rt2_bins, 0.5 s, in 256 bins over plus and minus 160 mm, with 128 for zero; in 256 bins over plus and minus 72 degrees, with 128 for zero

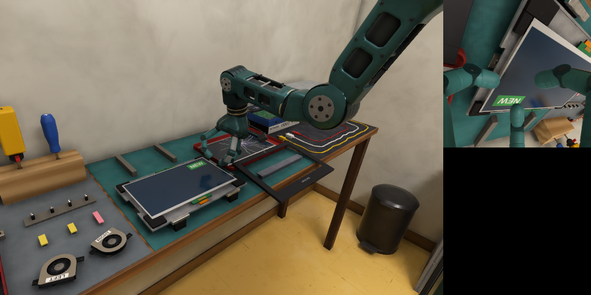R 467 62 877, 1 47 -89, 1 89 47, 45, tips 0 -31 136, 27 15 137, -27 15 137. Base. Camera -26 534 1269, 64 -63 -45, -68 -73 6

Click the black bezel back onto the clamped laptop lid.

0 101 39 128 112 123 127 177 128 128 128 128 128 128 128 128 128 128 128 128
